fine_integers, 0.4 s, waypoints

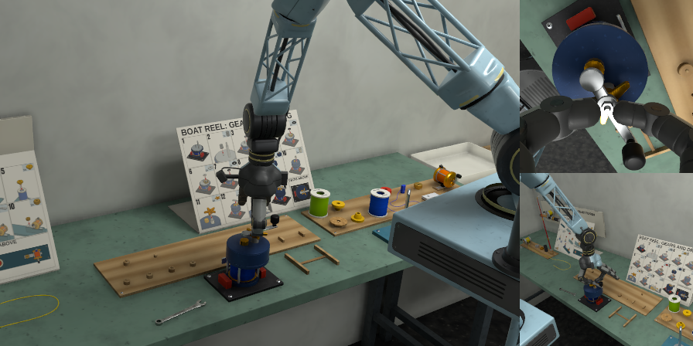R 615 151 136, 0 0 -100, 79 -61 0, 10, tips 0 -17 158, 30 125 157, 0 16 160, -30 124 157. Base. Camera -475 1153 926, 68 -62 -40, -65 -75 7
61461,15050,13625,-28158,-13901,-1,999,0,-1735,15756,3034,12452,15716,0,1594,15995,-3034,12401,15725,0,0,0

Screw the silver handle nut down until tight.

61517,15060,13603,-23140,-21266,-2,649,0,-1635,15756,3034,12439,15729,0,1294,15895,-3034,12369,15772,-45,0,1
